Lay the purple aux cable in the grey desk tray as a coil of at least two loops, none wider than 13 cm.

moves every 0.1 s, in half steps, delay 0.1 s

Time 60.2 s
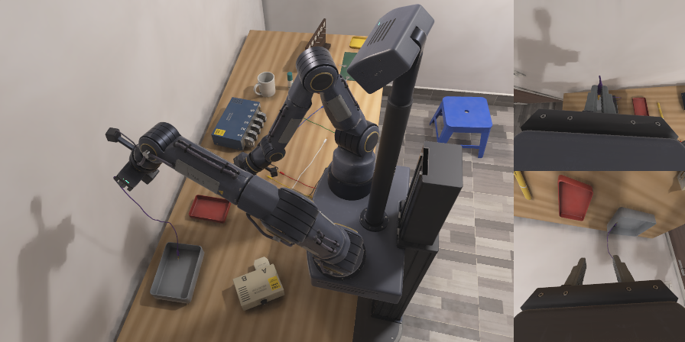C553 R441783444423562484520500402050e521676458 L393702397434574512535516592006e498676352

L523538474517478485500
L531536483522468482500
L538532495528458481500
L536528503530454481500
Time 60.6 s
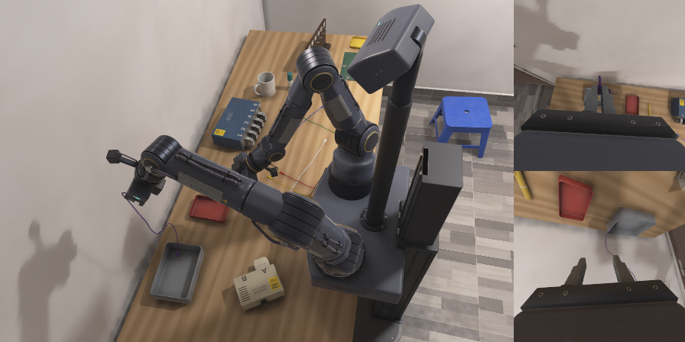C553 R441783444423562484520500402050e521676458 L399711392442581511513496599006e502675349

L524516502519470487500
L510506502507488495500
hold
L504498501500500500500
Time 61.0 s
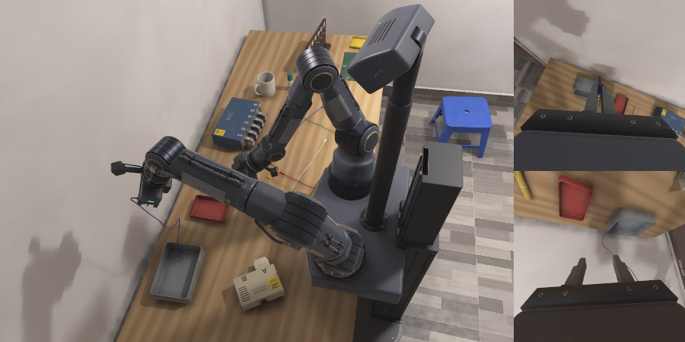C553 R441783444423562484520500402050e521676458 L402713393445583510499487599006e502675349

hold
hold
hold
hold
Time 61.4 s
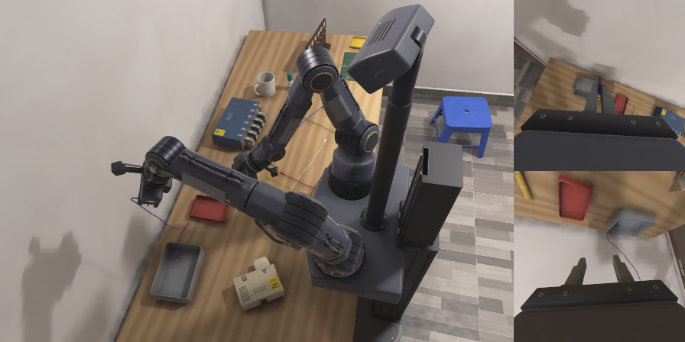C553 R441783444423562484520500402050e521676458 L402713392445583510499487599006e502675349

hold
hold
hold
hold
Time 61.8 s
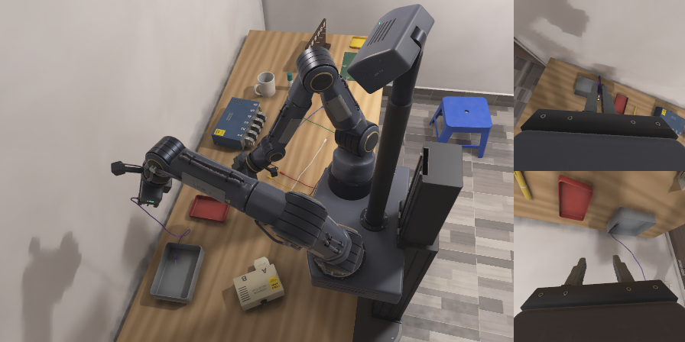C553 R441783444423562484520500402050e521676458 L402713392445583510499487599006e502675349

hold
hold
hold
hold
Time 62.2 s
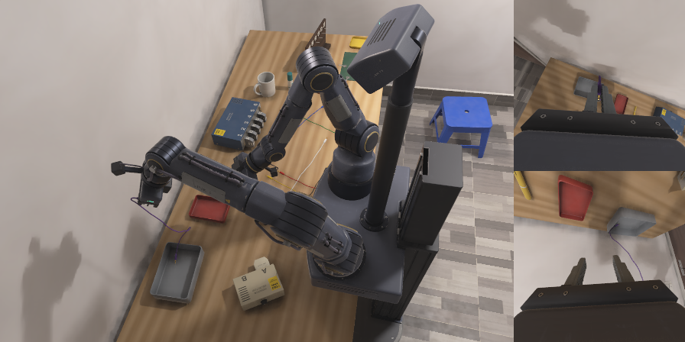C553 R441783444423562484520500402050e521676458 L402713392445583510499487599006e502675349

hold
hold
hold
hold
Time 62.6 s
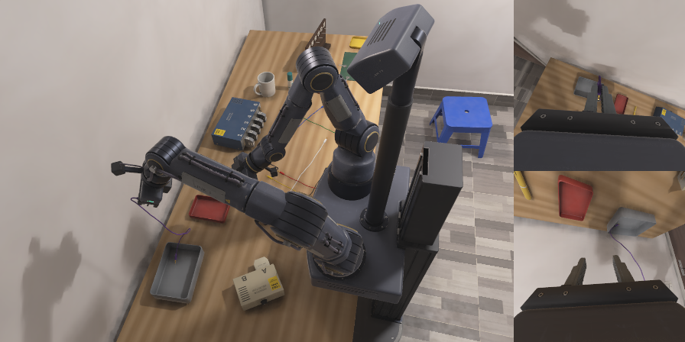C553 R441783444423562484520500402050e521676458 L402713392445583510499487599006e502675349

hold
L501482508501500504500
L499466516501500506500
L500450524502500511500
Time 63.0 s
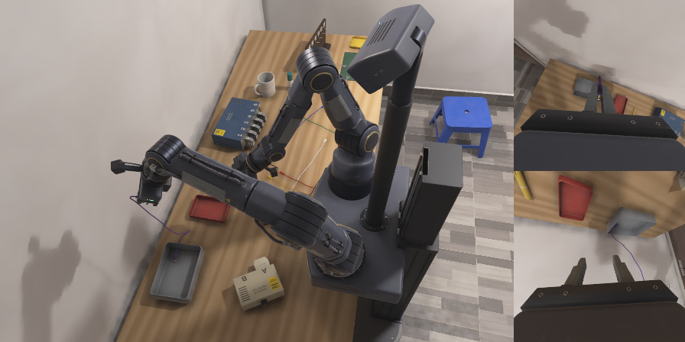C553 R441783444423562484520500402050e521676458 L401711393444582511499487599006e502675350

L499442528502500513500
L499434530503500515500
L499436530503500515500
L499438530504500513500
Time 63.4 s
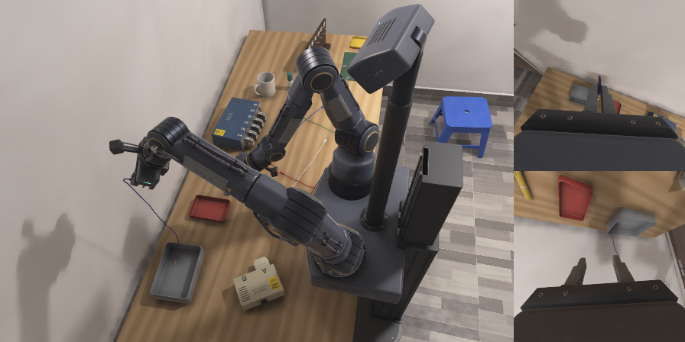C553 R441783444423562484520500402050e521676458 L401697400435575512501484599006e502675352

L497438530502500513500
L497444528502500513500
L498454522506496509500
L495470515532470502500
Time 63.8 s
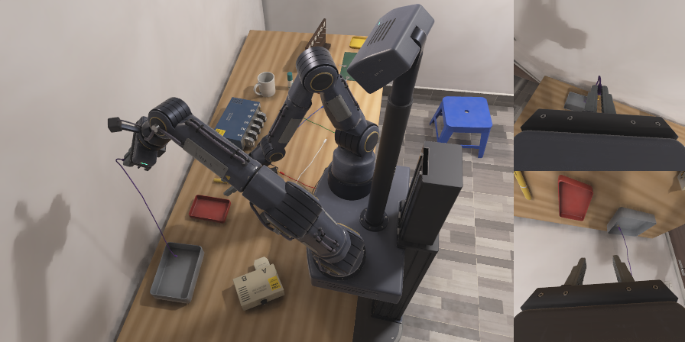C553 R441783444423562484520500402050e521676458 L400687405430570513502483599006e500675355

L490482510560442493500
L485490503575428487500
L484488499577426488500
L485486495575426487500
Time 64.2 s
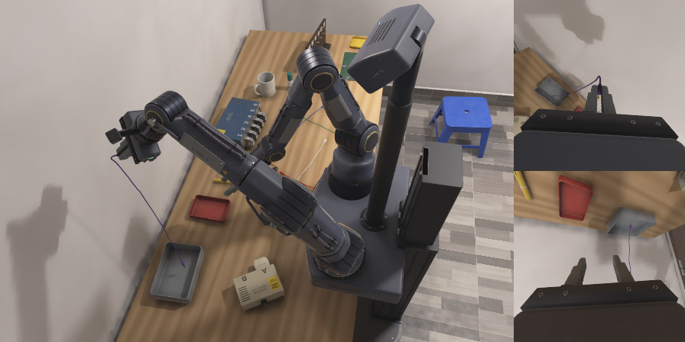C553 R441783444423562484520500402050e521676458 L396683407428568514458442569006e498675358

L483484491578426486500
L482484489577428488500
L482484485577426488500
L485484483578426486500
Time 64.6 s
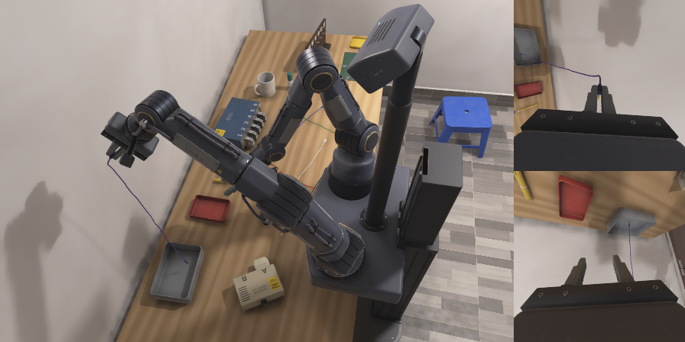C553 R441783444423562484520500402050e521676458 L392680404428568514431427498006e495676361

L485486481578426486500
L484486475575428487500
L485488471577426488500
L485490469580426486500
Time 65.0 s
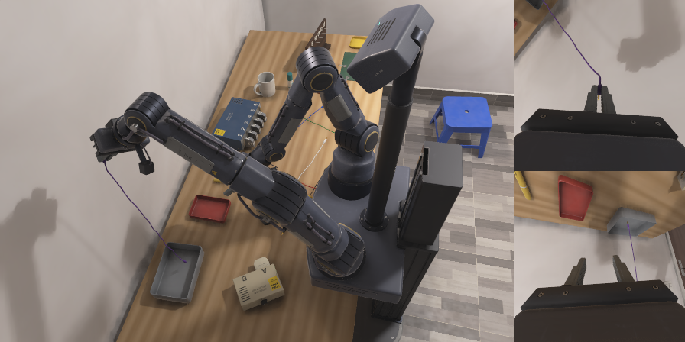C553 R441783444423562484520500402050e521676458 L388678399427568513445455429006e493676363

L488492467580426486500
L490494466579428488500
L494498464577428488500
L499500463580426486500
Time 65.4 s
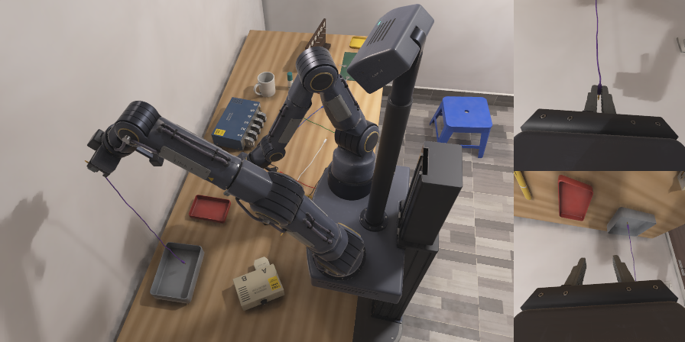C553 R441783444423562484520500402050e521676458 L385677393427567514485503401006e492677363

L500504465580428486500
L502506468577430488500
L504510468579428488500
L507510473577428488500
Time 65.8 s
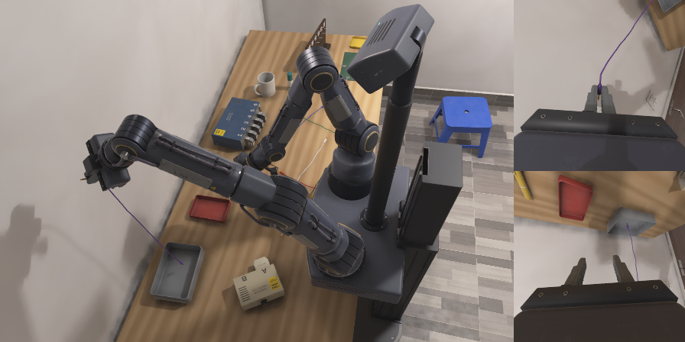C553 R441783444423562484520500402050e521676458 L385678384426566514542560432006e496676360

L508512477578430486500
L510512479580430486500
L509514481580428486500
L511512484579430488500
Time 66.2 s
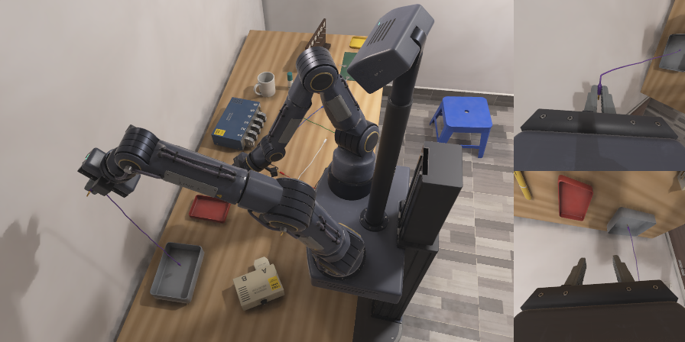C553 R441783444423562484520500402050e521676458 L386681380426566514567574502006e499675357

L512512488579430488500
L514510488580430486500
L514508492575434487500
L509504496548458493500
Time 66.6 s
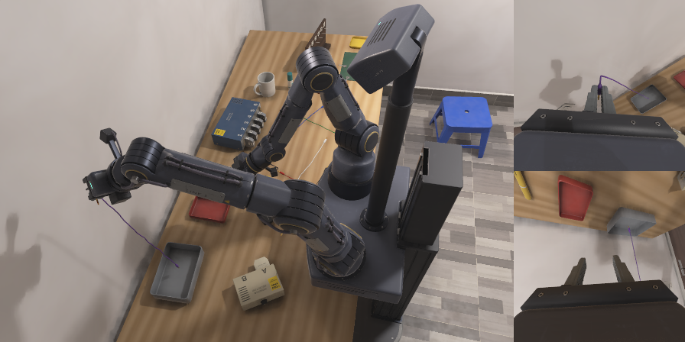C553 R441783444423562484520500402050e521676458 L388684377426565514554546571006e504674355

L506500499519484497500
L504498503
L504498503
hold
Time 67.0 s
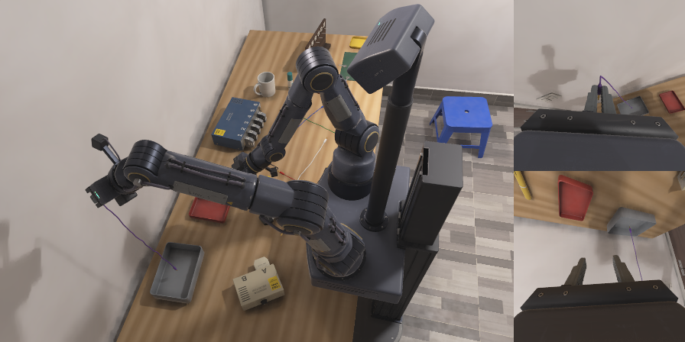C553 R441783444423562484520500402050e521676458 L388684377425565514549539578006e504673355

hold
hold
L506496503
hold
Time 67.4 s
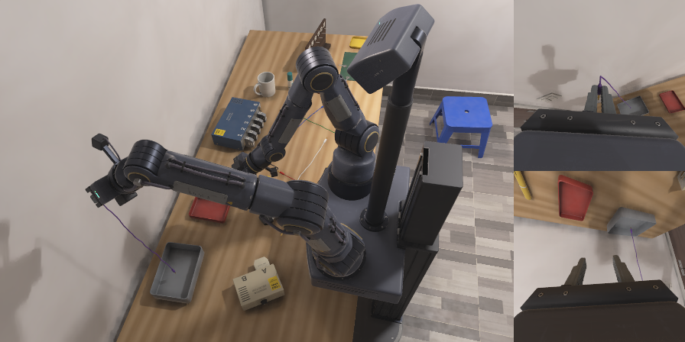C553 R441783444423562484520500402050e521676458 L388684377425565514549539578006e504673355

hold
hold
hold
hold
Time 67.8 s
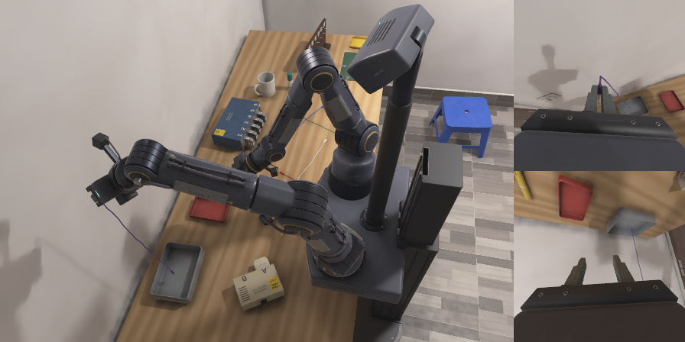C553 R441783444423562484520500402050e521676458 L389684377426565514549539578006e505673355

hold
hold
hold
hold
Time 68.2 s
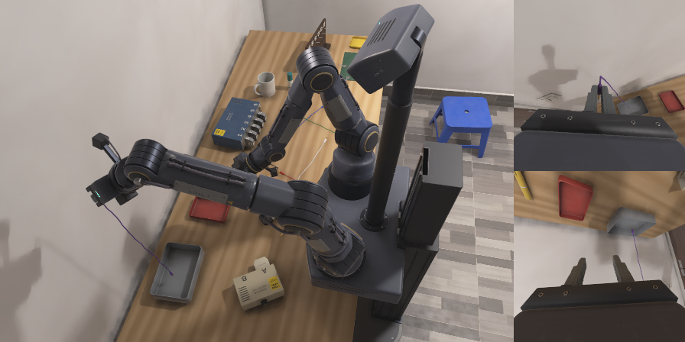C553 R441783444423562484520500402050e521676458 L389684377425565514549539578006e505673355

hold
hold
hold
hold
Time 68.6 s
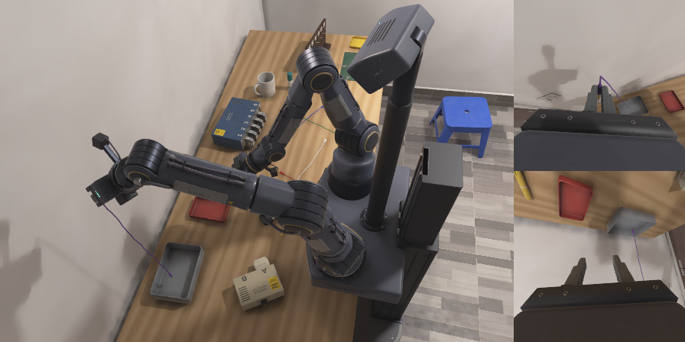C553 R441783444423562484520500402050e521676458 L389684377426565514549539578006e505673355

hold
hold
hold
hold
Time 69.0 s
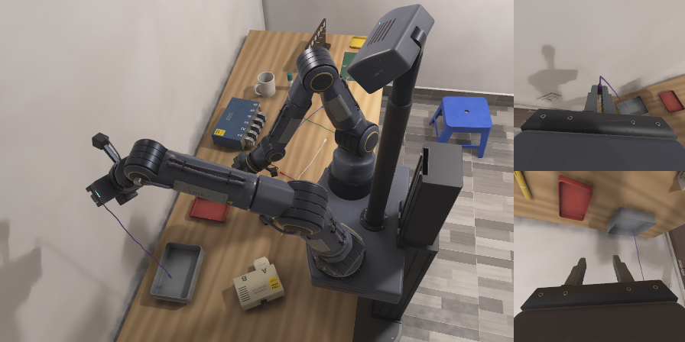C553 R441783444423562484520500402050e521676458 L389684377425565514549539578006e505673355

hold
hold
hold
hold
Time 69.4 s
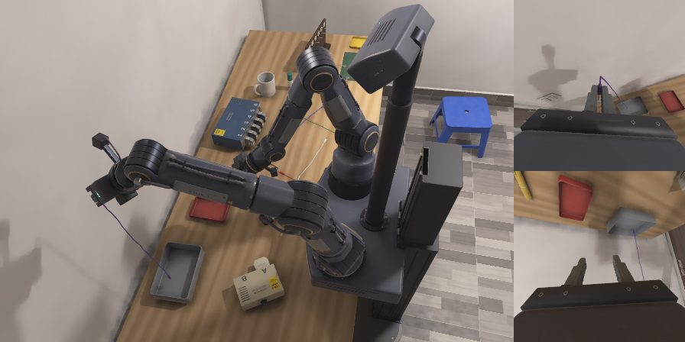C553 R441783444423562484520500402050e521676458 L389684377425565514549539578006e505673355

hold
hold
hold
hold
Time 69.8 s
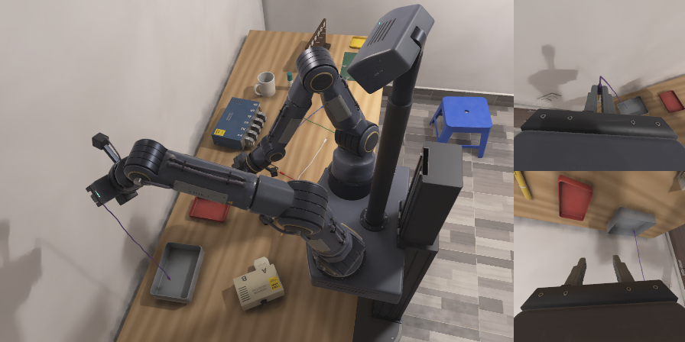C553 R441783444423562484520500402050e521676458 L389684377425565514549539578006e505673355

hold
hold
hold
hold
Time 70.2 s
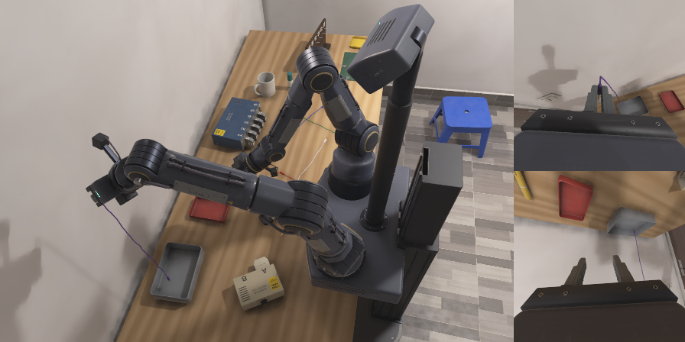C553 R441783444423562484520500402050e521676458 L389684377425565514549539578006e505673355

hold
hold
hold
hold
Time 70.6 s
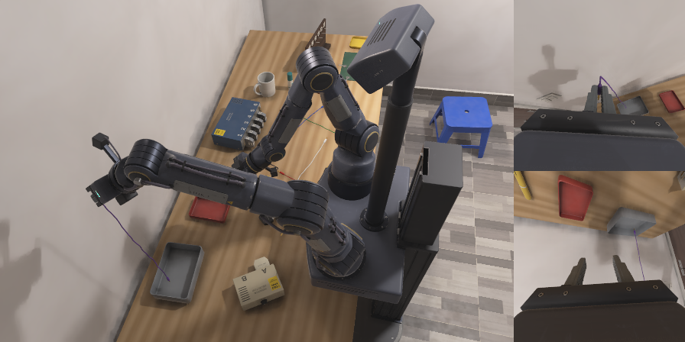C553 R441783444423562484520500402050e521676458 L389684377425565514549539578006e505673355

hold
L494502501500498502500
L485506503502498502500
L480510507502498502500
L480508507501500504500
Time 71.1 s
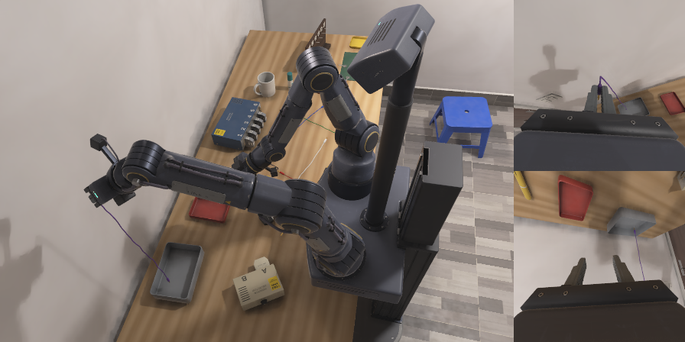C553 R441783444423562484520500402050e521676458 L386685378425564514548539578006e504674356

L480510507501500506500
L482510509
L484508511499500504500
L485506514501500504500
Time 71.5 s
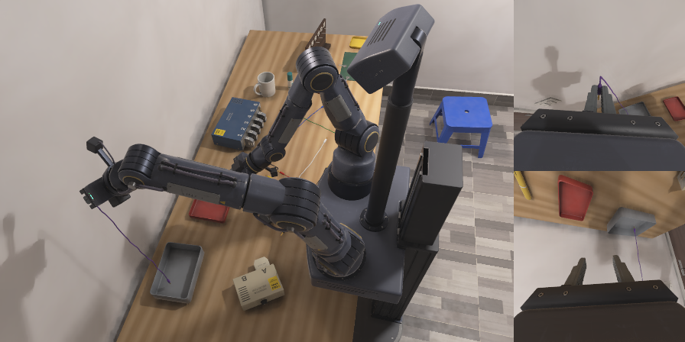C553 R441783444423562484520500402050e521676458 L382688379423562514547540579006e501674357

L489508514
L493510517
L497508518
L499508518
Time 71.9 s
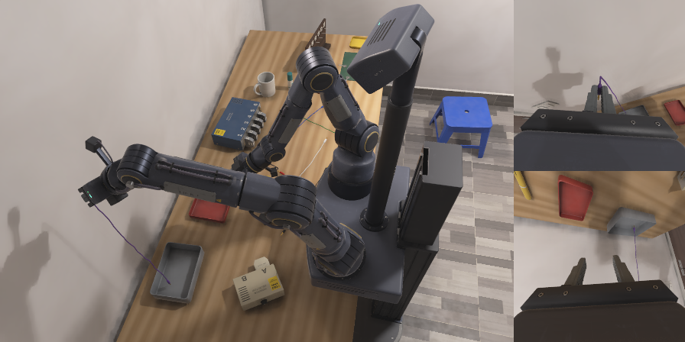C553 R441783444423562484520500402050e521676458 L379690382422561515546540579006e499674359

L500510520
L502512523
L504514523498500498500
L504516525
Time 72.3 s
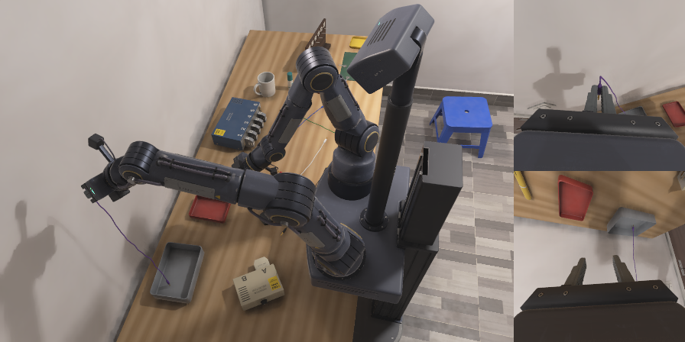C553 R441783444423562484520500402050e521676458 L378693387422561514547540579006e498674361

L504518525498500498500
L506520525499500496500
L508522524
L510526524499500494500
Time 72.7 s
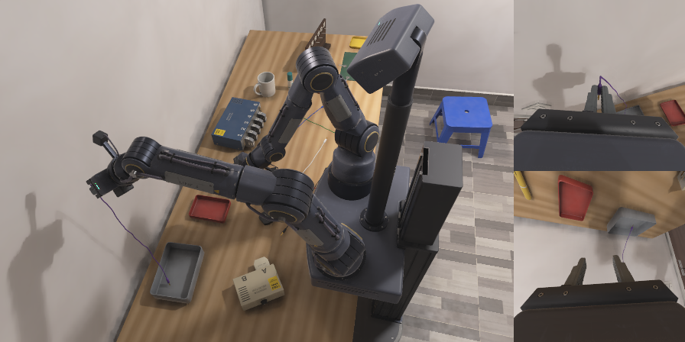C553 R441783444423562484520500402050e521676458 L379697392424563514548540578006e498675363

L512528523499500494500
L514532521499500492500
L519534516496502491500
L520532512494506491500
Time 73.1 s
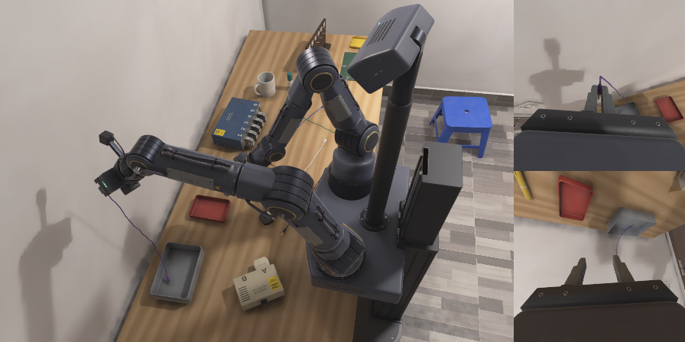C553 R441783444423562484520500402050e521676458 L381704396427567513550538578006e498674365

L515518507495504495500
hold
hold
hold
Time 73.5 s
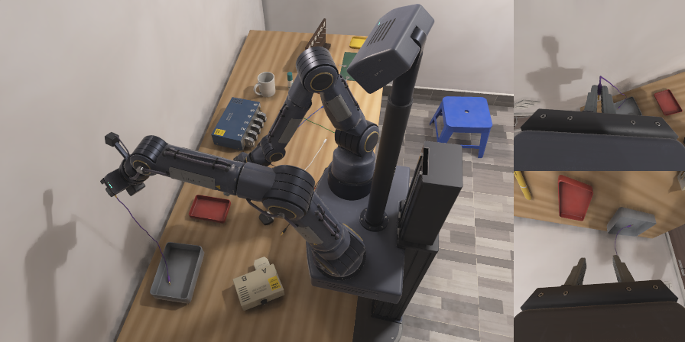C553 R441783444423562484520500402050e521676458 L383707397430570513553539576006e498674365

hold
hold
hold
hold
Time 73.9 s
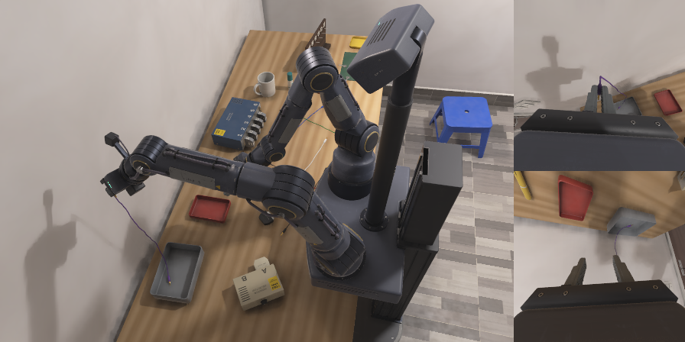C553 R441783444423562484520500402050e521676458 L383707397430570513553539576006e498674365

L502498500
hold
hold
hold
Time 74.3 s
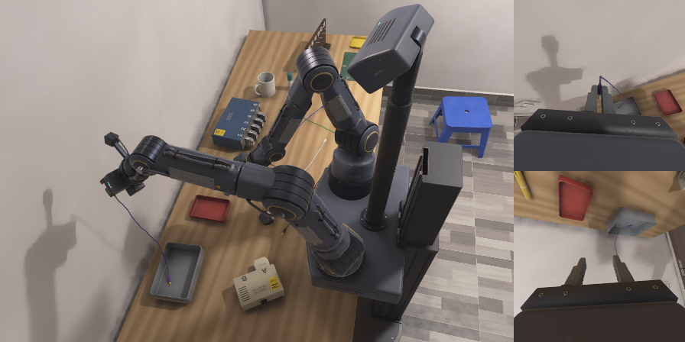C553 R441783444423562484520500402050e521676458 L383707397430570513552539576006e498674365

hold
hold
hold
hold
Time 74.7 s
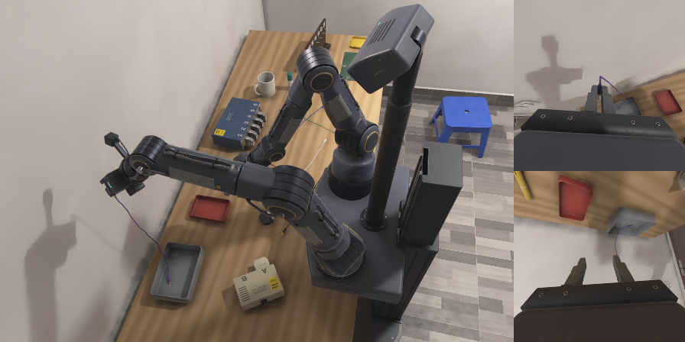C553 R441783444423562484520500402050e521676458 L383707397430570513552539576006e498674365

hold
hold
hold
hold
